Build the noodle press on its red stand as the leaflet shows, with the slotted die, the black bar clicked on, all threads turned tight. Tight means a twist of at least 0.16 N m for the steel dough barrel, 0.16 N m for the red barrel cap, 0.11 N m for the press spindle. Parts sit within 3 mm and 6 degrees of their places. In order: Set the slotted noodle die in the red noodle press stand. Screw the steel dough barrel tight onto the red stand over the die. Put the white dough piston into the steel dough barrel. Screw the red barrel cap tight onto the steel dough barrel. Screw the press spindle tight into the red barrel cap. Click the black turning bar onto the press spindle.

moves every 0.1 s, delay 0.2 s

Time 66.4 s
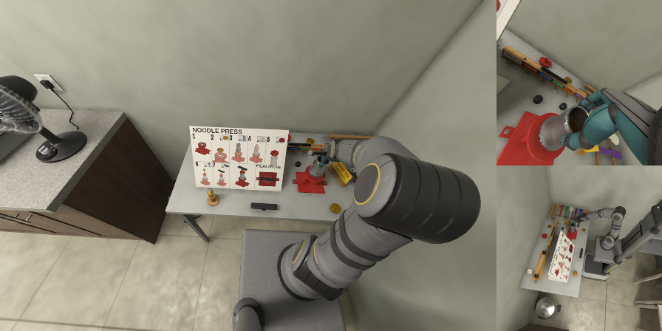C554 R575637357499600501549500587044t513510605i518566606m503567606e545544272 E503554

R500500499499530499500e492502510
R501500499499543499500
R501499499499555499500
R501499499499562499500
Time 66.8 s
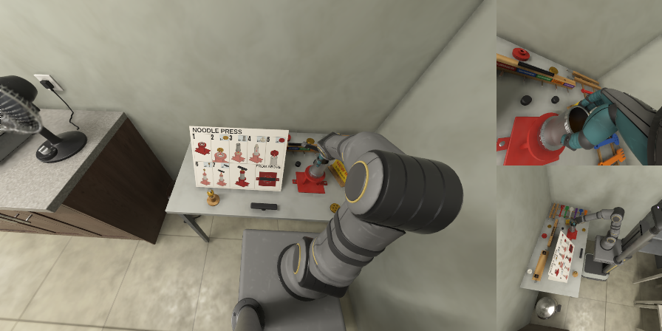C554 R575637357499600501579501562044t513510605i518566606m503567606e542545276 E503554

R501499499499564499500
R500499499499564499500
R500500499499563499500
R500500499500562500500
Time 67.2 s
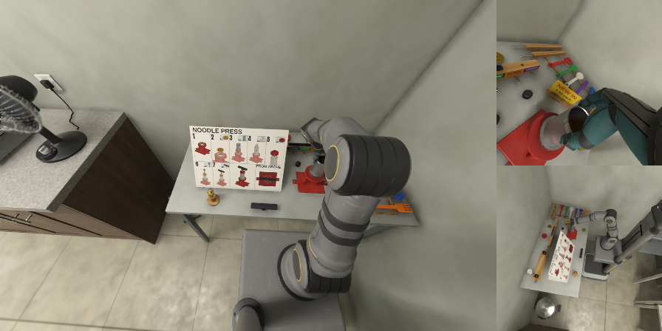C554 R576637356500600501599500485044t513510605i518566606m504566606e540551290 E503554

R500499499500562500500
R500499499500562500500t499520497i500486497
R499500499499557500500
R499500499500547501500
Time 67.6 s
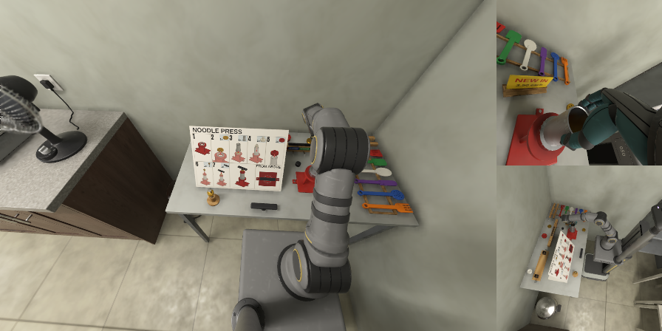C554 R576637356500600501557500418044t513510605i518566606m504566606e542562305 E503554

R499499500500533501500
R499499500500517500500
hold
hold
